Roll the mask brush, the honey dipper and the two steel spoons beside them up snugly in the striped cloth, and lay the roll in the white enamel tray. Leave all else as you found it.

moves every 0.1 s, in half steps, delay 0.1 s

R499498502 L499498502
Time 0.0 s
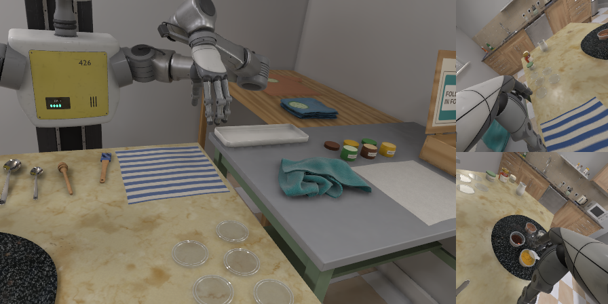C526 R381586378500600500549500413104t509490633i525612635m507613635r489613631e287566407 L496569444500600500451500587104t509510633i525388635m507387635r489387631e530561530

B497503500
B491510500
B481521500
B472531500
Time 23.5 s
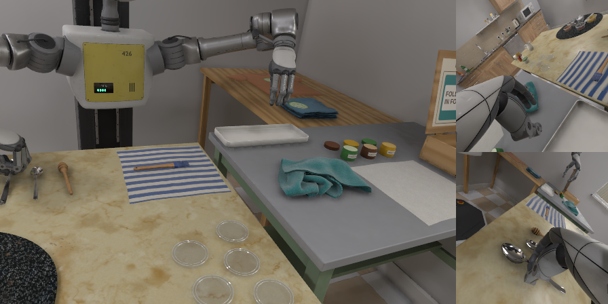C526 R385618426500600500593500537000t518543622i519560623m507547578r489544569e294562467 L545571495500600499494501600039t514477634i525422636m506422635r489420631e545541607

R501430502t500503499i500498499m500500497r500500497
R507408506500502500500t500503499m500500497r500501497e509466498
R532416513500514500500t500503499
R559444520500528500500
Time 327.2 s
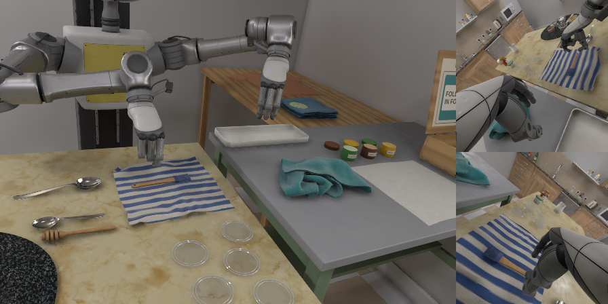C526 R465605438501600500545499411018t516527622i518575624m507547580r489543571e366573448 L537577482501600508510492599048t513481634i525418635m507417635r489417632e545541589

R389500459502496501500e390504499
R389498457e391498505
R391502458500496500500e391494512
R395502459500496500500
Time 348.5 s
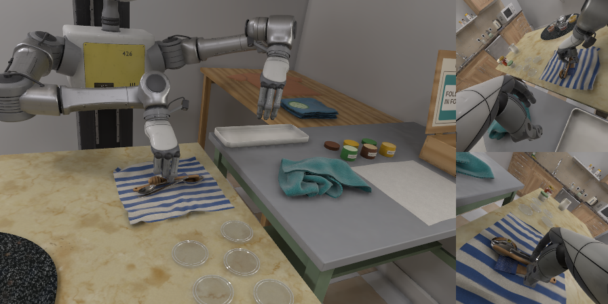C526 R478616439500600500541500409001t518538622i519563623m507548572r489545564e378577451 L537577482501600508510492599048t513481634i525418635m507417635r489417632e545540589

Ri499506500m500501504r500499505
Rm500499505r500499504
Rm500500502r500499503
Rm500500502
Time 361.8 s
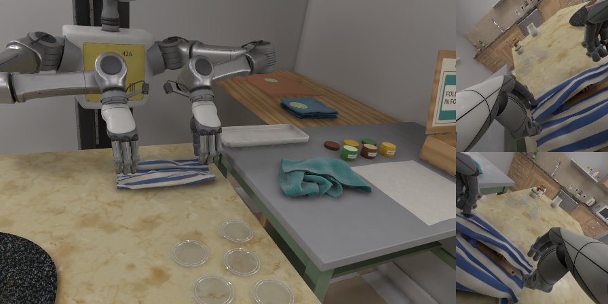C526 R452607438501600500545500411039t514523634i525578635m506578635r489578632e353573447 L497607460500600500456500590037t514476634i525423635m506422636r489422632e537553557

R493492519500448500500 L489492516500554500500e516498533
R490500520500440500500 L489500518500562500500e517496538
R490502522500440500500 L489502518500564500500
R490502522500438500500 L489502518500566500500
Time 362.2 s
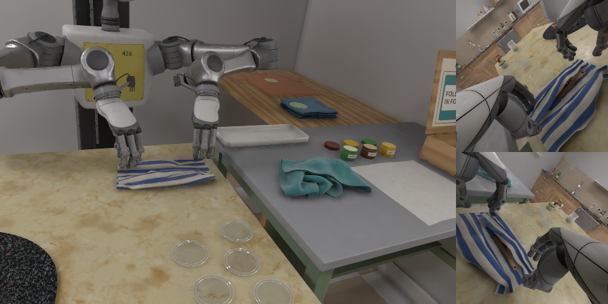C526 R451605441500600500569500428039t514523634i525578635m506578635r489578632e346572447 L495605462500600500486500599037t514476634i525423635m506422636r489422632e540551563

R492502523501438498500 L491500518499564502500
R492502523501438498500 L489500516499564502500
R490500520501440498500 L489502518499564502500
R490500522500440500500 L489502518499564502500
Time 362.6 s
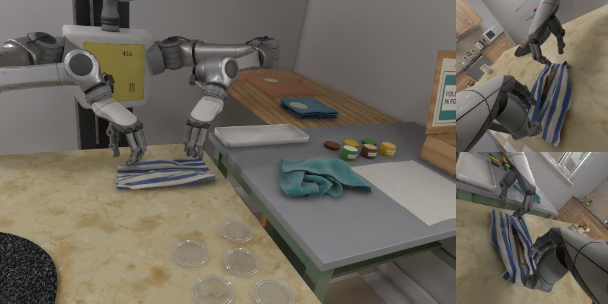C526 R450606445500600500593500464039t514523634i525578635m506578635r489578632e339572448 L493605466501600500532500595037t514476634i525423635m506422636r489422632e542550568

R490500522502438501500 L489502518500564500500
R492500523502438501500 L489500516500564500500
R492502521502440501500 L489500518502564501500
R492502521500440500500 L489500518502564501500
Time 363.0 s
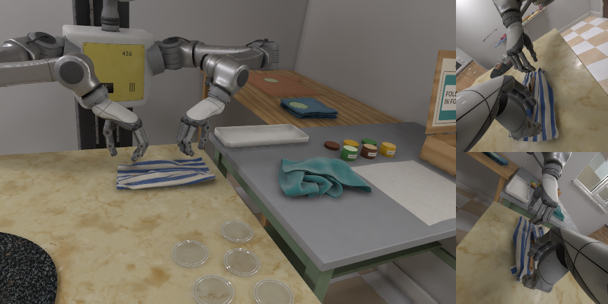C526 R448606450500600500599500512039t514523634i525578635m506578635r489578632e337571448 L491606469500600499574500567037t514476634i525423635m506422636r489422632e542553567

R493500519500448500500 L488500515502556501500
R495498511502470499500 L493500509502532501500
R498500506502490501500
R499500504 L499500504
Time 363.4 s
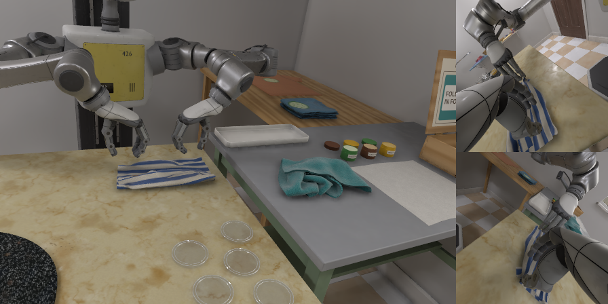C526 R447606452501600500591499541039t514523634i525578635m506578635r489578632e339572448 L489606471500600500591500541037t514476634i525423635m506422636r489422632e540557562

Re502494499 Le497494495
hold
hold
hold
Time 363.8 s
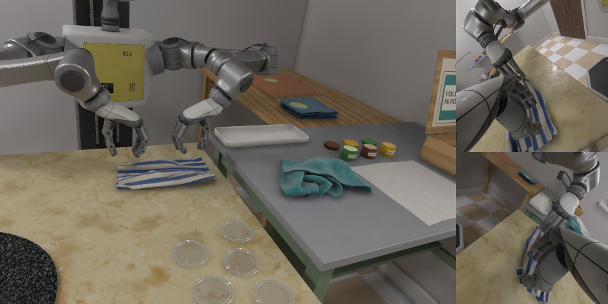C526 R447606453500600500591500541039t514523634i525578635m506578635r489578632e339571448 L489606472500600500591500541037t514476634i525423635m506422636r489422632e540556562

R511528499500498500500 L500528500500498500500
R519554497500494500500 L501556498500494500500
R517560498 L501562498
R508544500 L500544500
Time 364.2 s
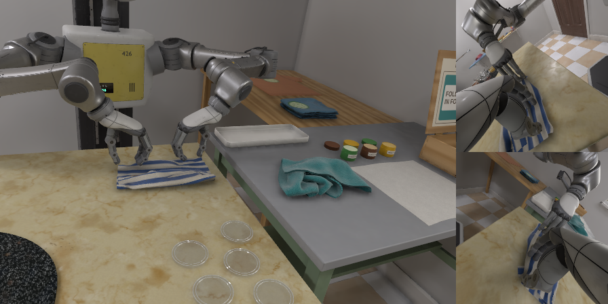C526 R449614452500600501590500543039t514523634i525578635m506578635r489578632e341575448 L489614471500600501590500543037t514476634i525423635m506422636r489422632e541559561

R499522502 L499520504
L499506504
hold
R500502500
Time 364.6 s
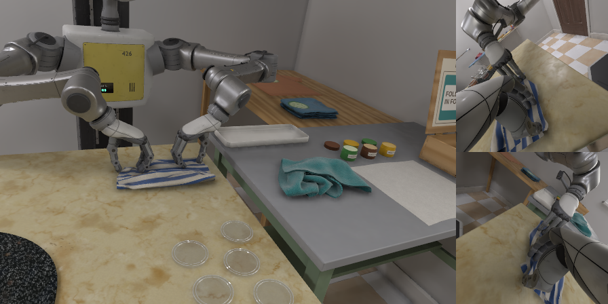C526 R450618452500600500590500543038t514523634i525578635m506577635r489578632e342578448 L489618471500600500590500543037t514476634i525423635m506422635r489422632e541562562

Ri501499501
Rt500502500i501500501m500500501r500499500 Lt500498500m500501500r500501500
R501502502t501505500i500497500m500496500r500495500 L498502499t501494500i500503501m500505500r500505500
R503502503i500495500 L496502499i500504500
R503500503t501504500i500495500m500495500r500495500 L494504498t501494500i500505500m500505500r500505500
R503500503t501504500i500496500m500496500r500495500 L492504498t501495500i500506500m500505500r500505500
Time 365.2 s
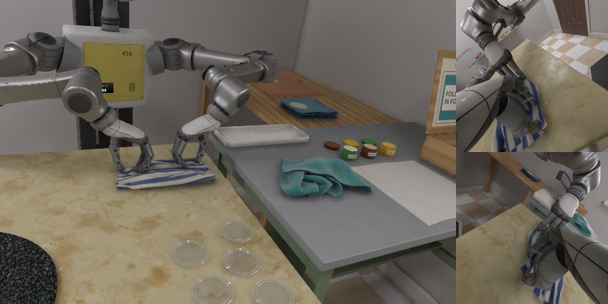C526 R451618452500600500590499543030t515528634i525574635m506574635r489573632e343578448 L489618471500600500590500543029t515472634i525426635m506427635r489426632e541562561

R505500505i500495500m500496500r500495500 L492504498t501495500m500505500r500505500
R505502505t501504500i500495500m500496500r500494500 L492504498t501495500i500505500m500505500r500506500
R505502504t501504500i500495500m500496500r500494500 L492504500t501495500i500506500m500505500r500506500
R505502504i500495500m500496500r500494500 L492504500t501495500i500506500m500505500r500506500
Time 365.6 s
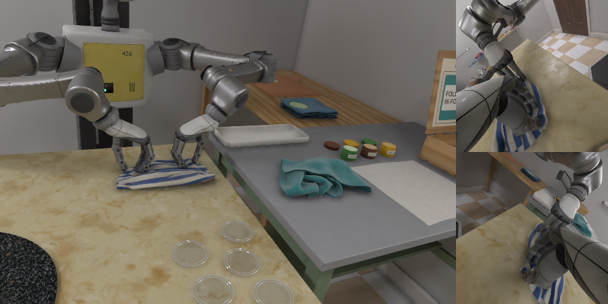C526 R452618453500600500590500543021t515532634i525568635m506569635r489567632e344578448 L488618470500600500590500543019t516467635i525432636m506432636r489433632e540562560

R505502504t501504500i500495500m500496500r500494500 L492504498t501495500i500506500m500506500r500506500
R503502503t501504500i500495500m500496500r500494500 L494504498t501495500i500506500m500506500r500506500
R503502503t501504500i500495500m500496500r500494500 L494506498t501495500i500506500m500506500r500506500
R503502503t501505500i500495500m500496500r500494500 L492506498t501495500i500506500m500506500r500506500
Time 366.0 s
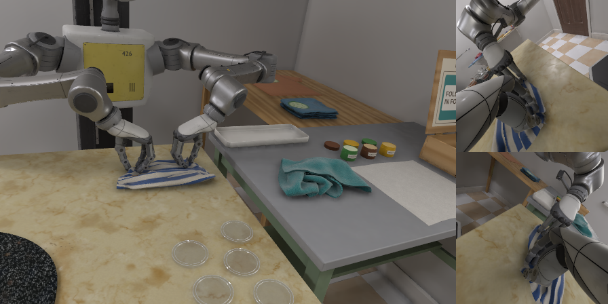C526 R453617453500600500590500543013t516535634i525563635m506564635r489560632e345578448 L486618470500600500590500543008t516463635i525438636m506439636r489440632e540562559

R505502504t501505500i500495500m500496500r500494500 L492506498t501494500i500507500m500506500r500506500
R505504504t501506500i500495500m500496501r500495500 L494506498t501494500i500507499m500506500r500505499
Rt501506500i500495500m500496501 L496506501i500506498m500505499
R499502502t501506499i500495499m500495500 L496506501t501491497i499506498
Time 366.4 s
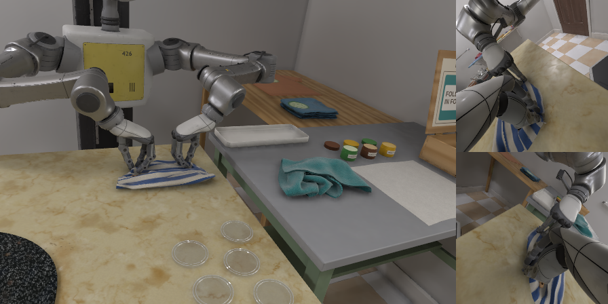C526 R454617454500600500590500543002t517539635i525556636m506559635r489552632e346578448 L485617469500600500590500543000t517459636i525445636m507446636r489447631e540562559

Rt501507500i500495499m500494500 Lt502482494i497509497m499506497r500501500
R499504502t501503499m500494499 Lt503476491i496512495m499507496
Rt501506498i499498499m500498499 Lt503476491
Rt502515496i498494498m500495498 Lt503476491
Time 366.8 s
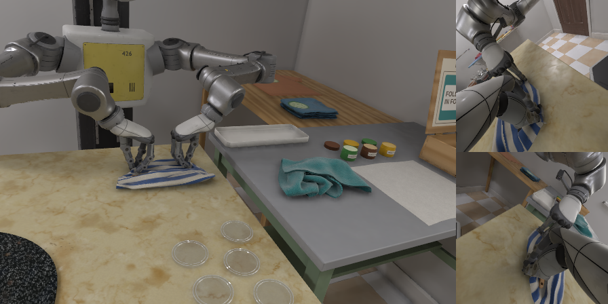C526 R454617454500600500590500543000t517539636i526553635m507555636r489552632e346578448 L485618469500600500590500543000t517459636i524447635m506447636r489449631e539562558

Rt503523493i497491496m500494497 Lt503476491
Rt503526491i497489496m499493497 Lt503476491
Rt503524491 Lt503476491
Rt503524491 Lt503476491
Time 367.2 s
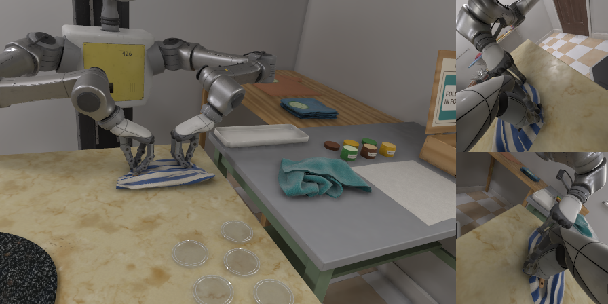C526 R454617454500600500590500543000t517542636i524550634m506556636r489552632e346578448 L485618469500600500590500543000t517459636i524447635m506448636r489449631e539562558

Rt503523491m500492496 Lt503476491
Rt503523491 Lt503476491
R500496500t503523491 L502498501t503476491
R501488498t503523491 L502490499t503476491
R501476496t503523491 L503476497t503476491
R502462494t503523491 L504462495t503476491
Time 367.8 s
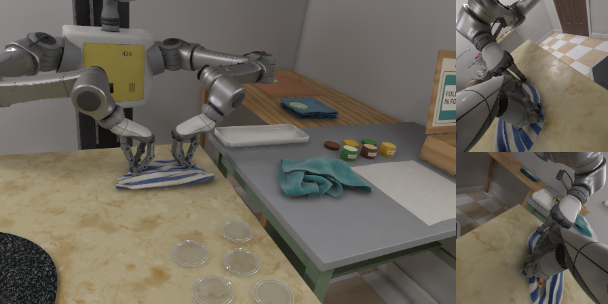C526 R454616454500600500590500543000t517543635i525550634m507555636r489552632e347578448 L485617468500600501590500543000t517459636i524447635m506448635r489449631e539562558

R502466494t503523491 L502466494t503476491
Rt503523491 Lt503476491
Rt503523491 L500496500t503476491
Rt503523491 Lt503476491
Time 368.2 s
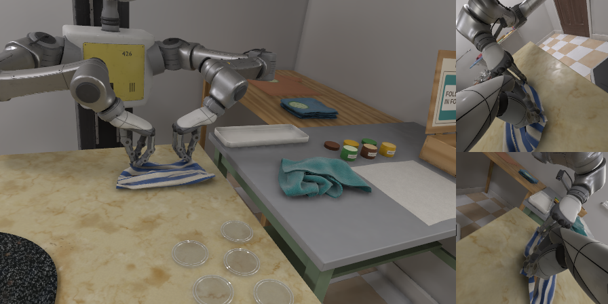C526 R455611453500600500590500543000t517543635i525550634m507555636r489552632e348575447 L486612467500600500590500543000t517459636i524447635m506448635r489449631e539560558

Rt503523491 Lt503476491
Rt503523491 Lt503476491
Rt503523491 Lt503476491
Rt503523491 Lt503476491
Rt503523491 Lt503476491
Rt503523491 Lt503476491
Rt503523491 Lt503476491
Rt503523491 Lt503476491
Rt503523491 Lt503476491
Rt503523491 Lt503476491
Rt503523491 Lt503476491
R500492500t503523491 L499490498t503476491
R502478492500504500500t503523491 L503472490500504500500t503476491
R507466483500506500500t503523491 L505456483500506500500t503476491
